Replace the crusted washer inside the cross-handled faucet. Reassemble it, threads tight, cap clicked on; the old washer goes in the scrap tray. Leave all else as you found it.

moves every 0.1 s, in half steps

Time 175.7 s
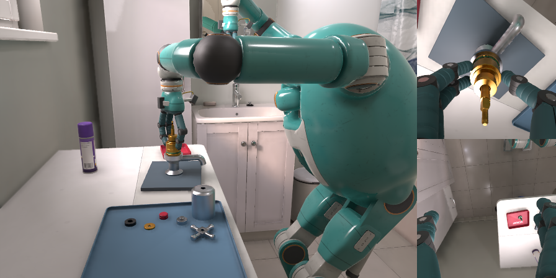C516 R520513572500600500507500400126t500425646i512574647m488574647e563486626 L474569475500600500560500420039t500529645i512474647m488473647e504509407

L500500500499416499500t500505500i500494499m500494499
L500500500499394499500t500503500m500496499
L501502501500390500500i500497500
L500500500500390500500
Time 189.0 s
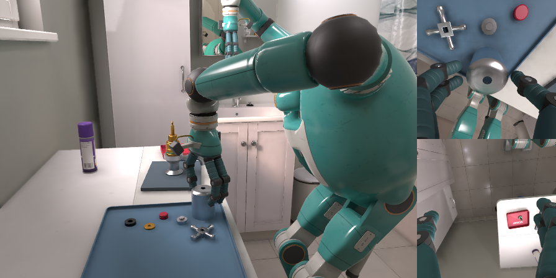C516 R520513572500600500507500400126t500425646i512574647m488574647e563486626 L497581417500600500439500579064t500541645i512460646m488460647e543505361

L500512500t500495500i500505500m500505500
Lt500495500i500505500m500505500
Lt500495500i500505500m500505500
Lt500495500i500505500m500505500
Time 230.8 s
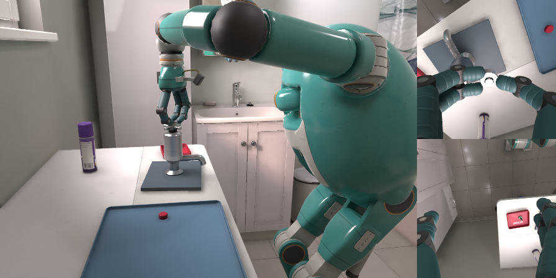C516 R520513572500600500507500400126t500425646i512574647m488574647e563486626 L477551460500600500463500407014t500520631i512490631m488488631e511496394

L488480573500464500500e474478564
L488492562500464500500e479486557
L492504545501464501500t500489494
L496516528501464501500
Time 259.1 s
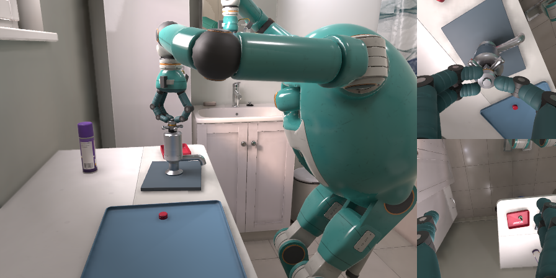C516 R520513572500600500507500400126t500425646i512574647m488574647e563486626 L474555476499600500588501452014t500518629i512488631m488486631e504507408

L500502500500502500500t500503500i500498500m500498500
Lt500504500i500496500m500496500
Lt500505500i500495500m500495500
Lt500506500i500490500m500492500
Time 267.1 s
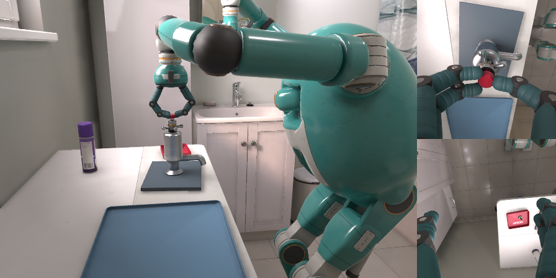C516 R520513572500600500507500400126t500425646i512574647m488574647e563486626 L474552475499600500599501510011t500516629i512487630m488488631e504505408

L500506500
L500508500
L500506500t500499499i500502499m500502499
Lt500500499i500501500m500500501
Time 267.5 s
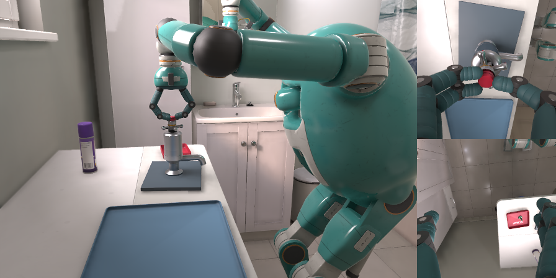C516 R520513572500600500507500400126t500425646i512574647m488574647e563486626 L474553475499600500599501510011t500516629i512487630m488488631e504505408

Lt500501500i500498500m500498500
Lt500503500i500497500m500497500
Lt500504500i500495500m500496499
Lt500508500i500491500m500491500
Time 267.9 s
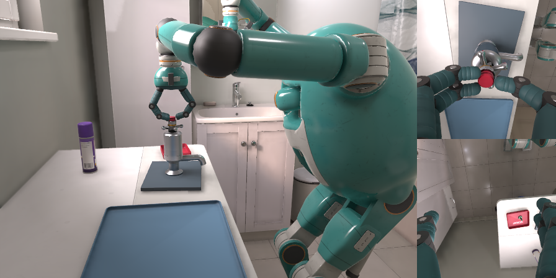C516 R520513572500600500507500400126t500425646i512574647m488574647e563486626 L474553475499600500599501510017t500519629i512485630m488485631e504505408

Lt500506500m500491500
hold
Lt500501501m500497500
hold
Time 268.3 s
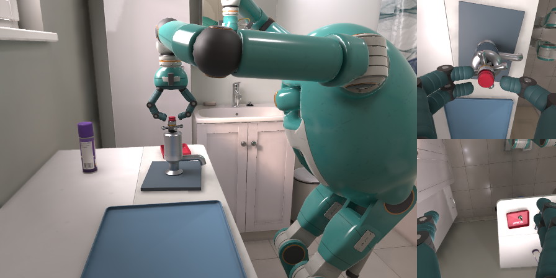C516 R520513572500600500507500400126t500425646i512574647m488574647e563486626 L474553475499600500599501510031t500525629i512477630m488477631e504505408

hold
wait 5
L500490500
L500482500499500499500
L500484500
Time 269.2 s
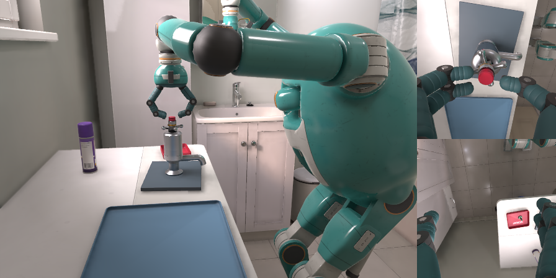C516 R520513572500600500507500400126t500425646i512574647m488574647e563486626 L474551475500600500599500510031t500525630i512477631m488477631e504504408

L500490500t500494500i500504500m500504500
L500494500t500487500i500512500m500512500
L500496500i500512500m500512500
Lt500499499i500500499m500501499
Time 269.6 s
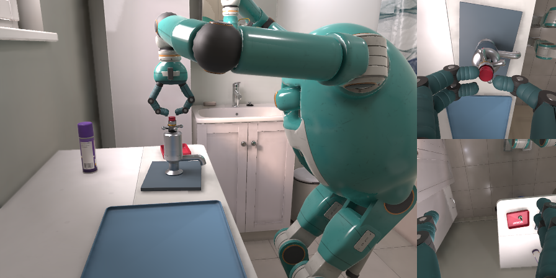C516 R520513572500600500507500400126t500425646i512574647m488574647e563486626 L474550475500600500599500510012t500514630i512486631m488485631e504503408

Lt500502500i500502500m500503500
Lt500500499i500503500m500503500
Lt500497500
L500502500t500500499i500501500m500501500
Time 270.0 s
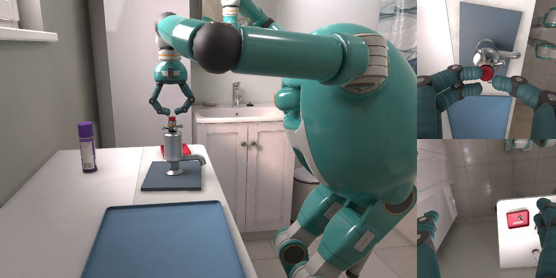C516 R520513572500600500507500400126t500425646i512574647m488574647e563486626 L474549475500600500599500510009t500515629i512488631m488488631e504503408

L500504500t500498499i500501499m500502499
L500508500t500498500i500501500m500501500
L500508500t500499499i500502499m500502499
L500510500t500497499i500503499m500503499
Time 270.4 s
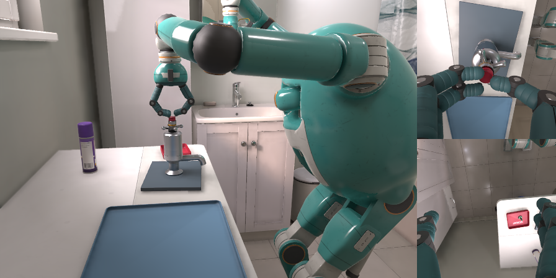C516 R520513572500600500507500400126t500425646i512574647m488574647e563486626 L474551475500600500599500510006t500513629i512489630m488490630e504504408

L500512500t500499500i500500501m500499500
L500514500t500499500i500501500m500501500
L500520500t500497500i500502500m500502500
L500524500t500496499i500503499m500503499
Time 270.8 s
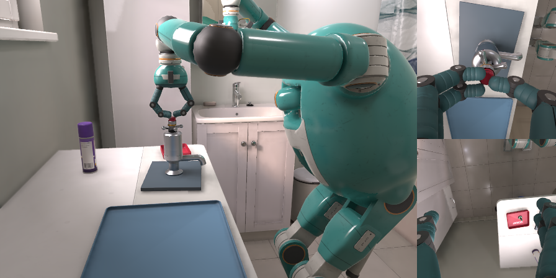C516 R520513572500600500507500400126t500425646i512574647m488574647e563485626 L474552475499600500599501510003t500511627i512491629m488491629e504505408

L500524500
L499524499
L499524499t500498501m500500502
Lt500499501i500500502m500500502
hold
L499522499
L499514499
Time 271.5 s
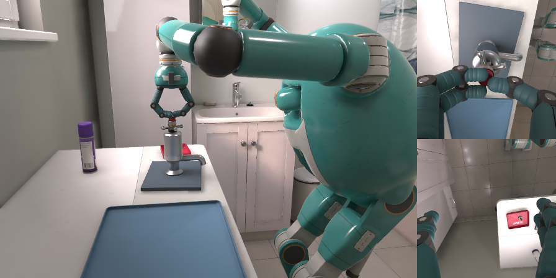C516 R521513572500600500507500400126t500425646i512574647m488574647e563486626 L474552475499600500599501510000t500510626i512494627m488494627e504505408

L499504499
L499488499
L501472499t500499501i500499501m500499501
L508456500t500504501i500494501m500494501
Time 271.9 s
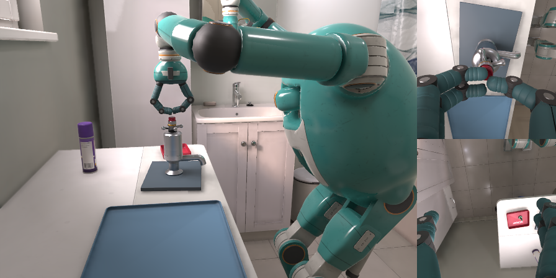C516 R520513572500600500507500400126t500425646i512574647m488574647e563486626 L474548475500600500599500510000t500509627i512493629m488493629e504504408

L517452501t500514504i500486502m500485502
L530452500t500519502i500481502m500481502e507462493
L538456500i500484501m500484501e513446488
L541464501t500509500e512458489
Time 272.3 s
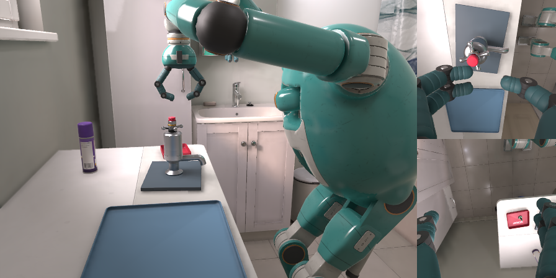C516 R520513572500600500507500400126t500425646i512574647m488574647e563486626 L481538475500600500599500510035t500527630i512475631m488474631e506495407

L541472501e509474492
L534482502
L527490500
L518498499
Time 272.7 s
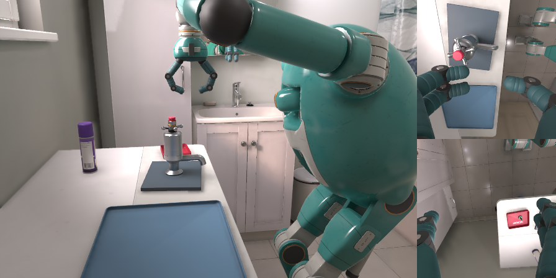C516 R520513572500600500507500400126t500425646i512574647m488574647e563486626 L488534476500600500599500510041t500530630i512472631m488472631e508491405

L511502501
hold
hold
hold
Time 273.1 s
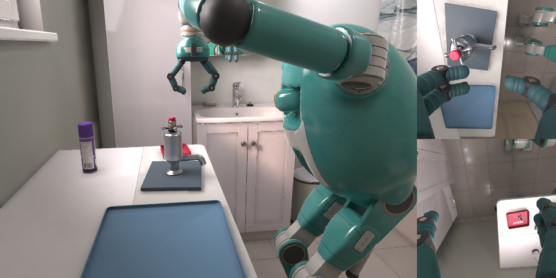C516 R520513572500600500507500400126t500425646i512574647m488574647e563486626 L489535476500600500599500510041t500530630i512472631m488472631e508491405

hold
hold
hold
hold
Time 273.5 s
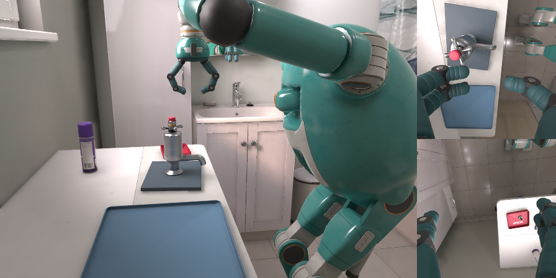C516 R520513572500600500507500400126t500425646i512574647m488574647e563486626 L489535476500600500599500510041t500530630i512472631m488472631e508491405

hold
hold
hold
hold
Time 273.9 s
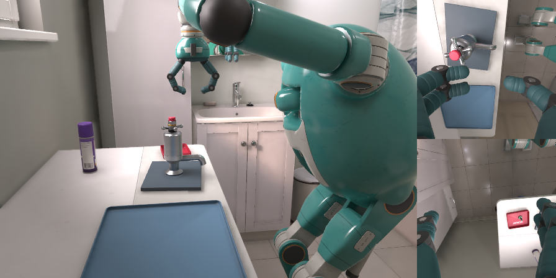C516 R520513572500600500507500400126t500425646i512574647m488574647e563486626 L489535476500600500599500510041t500530630i512472631m488472631e508491405

done
